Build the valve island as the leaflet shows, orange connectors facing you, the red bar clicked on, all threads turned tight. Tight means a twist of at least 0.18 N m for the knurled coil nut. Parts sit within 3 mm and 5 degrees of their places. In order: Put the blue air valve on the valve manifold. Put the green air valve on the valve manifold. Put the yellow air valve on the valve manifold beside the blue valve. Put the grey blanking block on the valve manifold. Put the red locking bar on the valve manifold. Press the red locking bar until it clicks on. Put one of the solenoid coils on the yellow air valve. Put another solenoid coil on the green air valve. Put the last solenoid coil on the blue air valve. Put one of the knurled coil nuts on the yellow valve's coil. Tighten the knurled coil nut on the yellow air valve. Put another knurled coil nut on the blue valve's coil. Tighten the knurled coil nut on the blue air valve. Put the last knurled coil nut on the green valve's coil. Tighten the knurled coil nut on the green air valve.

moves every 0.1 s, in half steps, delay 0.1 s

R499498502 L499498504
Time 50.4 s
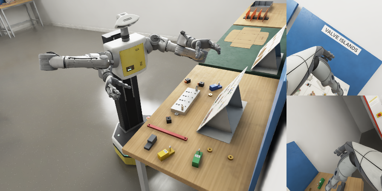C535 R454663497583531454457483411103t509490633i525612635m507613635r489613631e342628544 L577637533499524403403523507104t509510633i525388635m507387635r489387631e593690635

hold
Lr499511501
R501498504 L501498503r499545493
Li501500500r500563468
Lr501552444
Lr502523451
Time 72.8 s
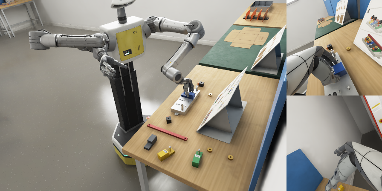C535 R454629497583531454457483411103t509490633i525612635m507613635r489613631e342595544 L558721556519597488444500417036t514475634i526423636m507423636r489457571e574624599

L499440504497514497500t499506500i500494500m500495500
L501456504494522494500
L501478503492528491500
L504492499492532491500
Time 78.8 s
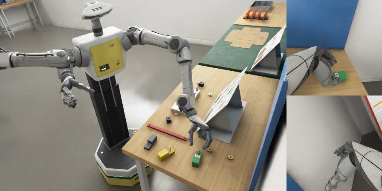C535 R418630444583531454457483411103t509490633i525612635m507613635r489613631e306595491 L544715431469574440411500545048t513481634i526417636m507418636r489457571e538629546

L504504501e500524500
Le499514497
hold
hold
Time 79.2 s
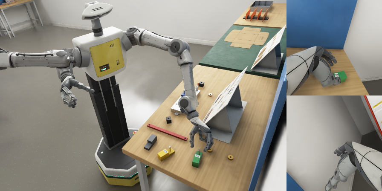C535 R417629445583531454457483411103t509490633i525612635m507613635r489613631e305594491 L544716431469573440411500546048t513481634i526417636m507418636r489457571e538631547

hold
L498514499e491520495
L495532496498502499500e483536488
L492550491
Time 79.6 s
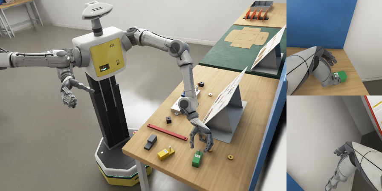C535 R418629445583531454457483411103t509490633i525612635m507613635r489613631e306594491 L544718430468573440411500546048t513481634i526417636m507418636r489457571e538632546

L493556489
L494550492499500502500
L495536496e479548493
L497516501
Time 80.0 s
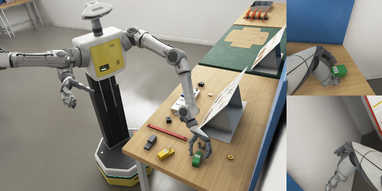C535 R418629444583531454457483411103t509490633i525612635m507613635r489613631e305595491 L543728428468573440412500547048t513481634i526417636m507418636r489457571e534644544

L499504504
hold
Lt500497500i500502500m500503500
Lt501494500i500506500m500506500
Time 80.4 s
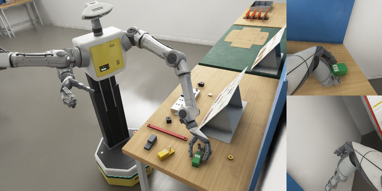C535 R417629445583531454457483411103t509490633i525612635m507613635r489613631e305595491 L542730428468573440412500547047t513481634i526418636m507418636r489457571e533646544

Lt501491500i500509500m500509500
Lt502490500
Lt501496500i500506500m500506499
Lt500501500i500505500m500501499
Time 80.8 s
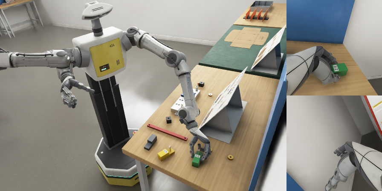C535 R418629444583531454457483411103t509490633i525612635m507613635r489613631e305595491 L543730428468573440412500547030t515472634i526426636m507426636r489457571e532646544

Lt501485496i499509498m500509497r500500499
Lt503467488i498515495m499516494r500500497
Lt505459482i497519493m499519492
Lt504462484i497517494r500500497
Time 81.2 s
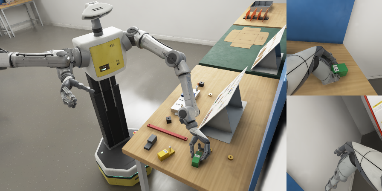C535 R418629444583531454457483411103t509490633i525612635m507613635r489613631e305595491 L542730428468573440412500547026t515471634i526429635m507429635r489457569e532646544

Lt504464486i497518494r500500497
Lt503467487i498517494m499517493r500500497
Lt503471490i499515496m499515495r500499497
L501494503t502477493i499512497m500512496r500499497
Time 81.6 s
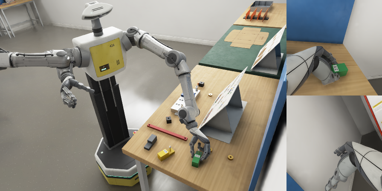C535 R418629444583531454457483411103t509490633i525612635m507613635r489613631e305595491 L542730428468573440412500547026t515471634i526428635m507429635r489457565e532646544

L501480503t501479494i498510497m500510497r500499497
L499460504500498500500t501482495i498509497m500510497r500499497
L496432511500492500500t501484496i499508498m499508497
L496414524500484500500t501485496i499507498r500499499
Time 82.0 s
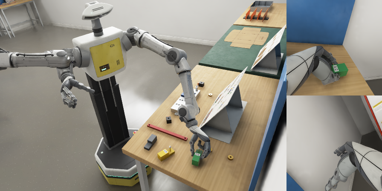C535 R418629444583531454457483411103t509490633i525612635m507613635r489613631e305595491 L543725428468573439411500546027t515471634i525428635m507428636r489455561e533642543

L494412547500474500500t501481495i499508498m500509497r500498499
L494424572500466500500t501478494i499510498m500510497e482372496
L496438592501464498500t502476493i499511497m500511496e492394510
L495452600503464499500t501477493e502420520
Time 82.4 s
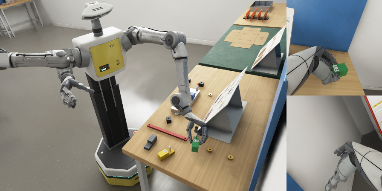C535 R417629444583531454457483411103t509490633i525612635m507613635r489613631e305595491 L542709438481572433404500528027t515471634i526428636m507428636r489453560e531616541

L496462604502464501500t501479494m499511496e512442527
L495472606502464501500t501480494i499510497m499510496e516458529
L493476607502464501500t501481494i499509497e514468526
L491480607502464501500t501481495e523484531
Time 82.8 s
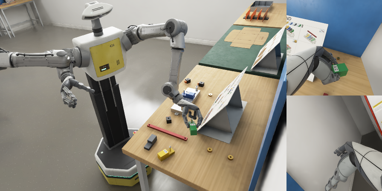C535 R418629445583531454457483411103t509490633i525612635m507613635r489613631e306595491 L542702459498572431400500502027t515471634i526428636m507428636r489453560e534601548

L491486607502466501500t501480494e524492529
L493490607500466500500t501477493i498511497m500511496e526504528
L495494608500464500500t501476492e527512526
L494498610502464501500t501475492e524518523
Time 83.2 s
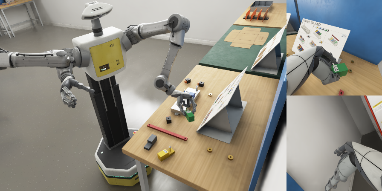C535 R417629444583531454457483411103t509490633i525612635m507613635r489613631e306595491 L541698481515572433402500478027t515471634i526428635m507428635r489453560e539598555

L493500607502464501500t501476492e531530527
L493504607500464500500t501476493i499512497m499512496e529532525
L495508608500464500500t501476493e518528515
L493512606501464498500t501477493e513524506
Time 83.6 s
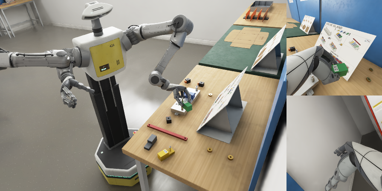C535 R418629445583531454457483411103t509490633i525612635m507613635r489613631e305595491 L540699503531573439411499454027t515471634i526428635m507428636r489453560e545602561

L494516604501462498500t501478493i498511497m499511496e511530504
L493522599500462500500t501480494i498510497m500510496e508532501
L494530591500462500500t501481495i499509498m500509497e503530492
L495540581502464501500t500482495e495534484
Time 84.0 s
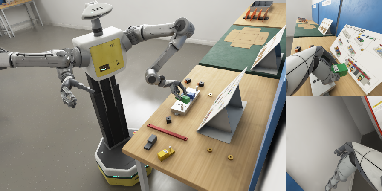C535 R418629445583531454457483411103t509490633i525612635m507613635r489613631e306595491 L539703524546572449426499433027t515471634i526428636m507428636r489453560e548607563

L494552559502468501500t500482495
L496562537500474500500t500482495i499508498
L498560518500484500500t500483496m499508497
L499546508t500484496
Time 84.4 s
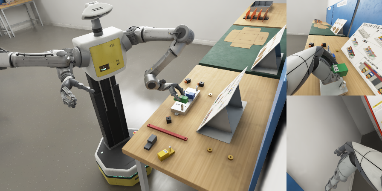C535 R418629445583531454457483411103t509490633i525612635m507613635r489613631e306595491 L539714535556572459441500419027t515471634i526428636m507428636r489453560e548616559

L499524504t500485496i499507498
Lt500485496m500507497
Lt500485496
Lt500483496
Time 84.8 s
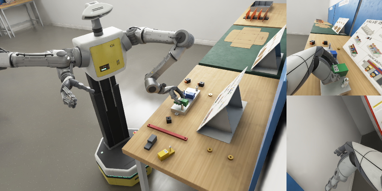C535 R418629445583531454457483411103t509490633i525612635m507613635r489613631e306595491 L539719535556572460442500418027t515472634i526428636m507428636r489453560e547622557

Lt501481495i498508498m499509497
L501498503t501480494i498509497
Lt501481494
L501502503502498501500t501480494m500509497
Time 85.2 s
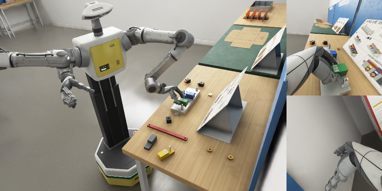C535 R418629444583531454457483411103t509490633i525612635m507613635r489613631e306595491 L539719535556573460442500418027t515471634i525428635m506428636r489453560e547622558

L501504503t501478493i499511497m500511496
L501508503503498499500t501475492i499512497m500512496
L501508503t501475492
L499510502t501475492
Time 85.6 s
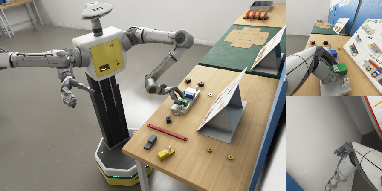C535 R418629445583531454457483411103t509490633i525612635m507613635r489613631e306595491 L539720535557573462443502418027t515471634i526428635m507428636r489453560e547623557

L499510502t501476492
L501510504t501477493
L501508504t500479494i499511497m499511496
Lt500479494
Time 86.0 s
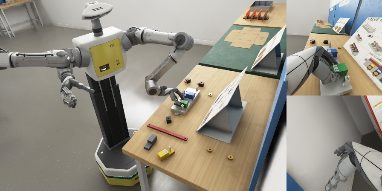C535 R418629444583531454457483411103t509490633i525612635m507613635r489613631e306595491 L539723535557573462443502418027t515471634i526428636m507428636r489453560e546625556

L499502502t500480494i499510497m500510496
Lt500481494
Lt500481495m500509497
L501498503t500480494i498510497m499510497
Lt500480494
Lt500479494
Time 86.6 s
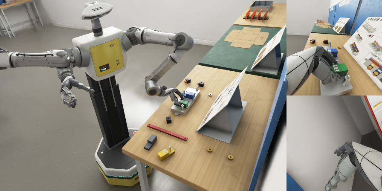C535 R418629445583531454457483411103t509490633i525612635m507613635r489613631e306595491 L539723535557573462443501418027t515471634i526428635m507428636r489453560e546625556

Lt500480494
Lt500480494
Lt500480494
Lt500480494
Lt500480494
Lt500480494
Lt500490498i499505499m500505499
Lt500499500i500501500m500501500
Lt500501500i500499500m500499500
hold
Lt500500499i500499500m500499500
Lt500501500i500499500m500499500
Lt500503500i500497500m500497500
hold
Lt500501500r500502503
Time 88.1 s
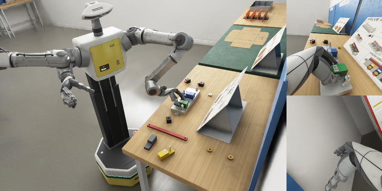C535 R418629444583531454457483411103t509490633i525612635m507613635r489613631e306595491 L539723535557573462443502418034t514475634i526424636m507424636r489453560e546625556

Lm500499499r500503507
Lr500503507
Lr500501506
Lr500500504
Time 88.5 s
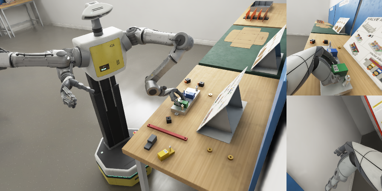C535 R418629445583531454457483411103t509490633i525612635m507613635r489613631e306595491 L539723535557573462443502418036t514475634i526423636m507423635r489456566e546625556

Lr500500503
hold
L499490504r500500501
L496472505
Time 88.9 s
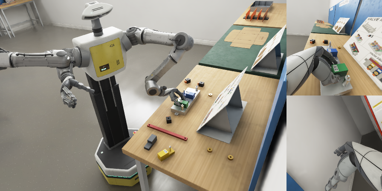C535 R418629444583531454457483411103t509490633i525612635m507613635r489613631e306595491 L539723535557573462443502418036t514475634i526423636m507423635r489456571e546625556

L495452502500502500500t499504500i500496500m500497500
L497436497500508500500t499506500i500494500m500494500
L503440480500518500500m500495500
L510460453499528502500
